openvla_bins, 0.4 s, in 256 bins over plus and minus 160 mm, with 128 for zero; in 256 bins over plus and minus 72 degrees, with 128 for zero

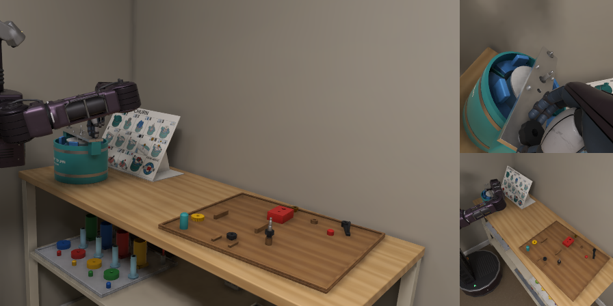R -521 -73 1689, -7 97 22, -56 -22 80, 34, tips 13 16 104, 20 63 105, 6 62 105, -8 33 56, -18 33 50. Base. Camera 547, 7 -97 -22

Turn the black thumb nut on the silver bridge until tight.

134 128 132 128 128 128 106 128 128 128 128 128 128 128 128 128 128 128 128 128 128 128 128 128 128
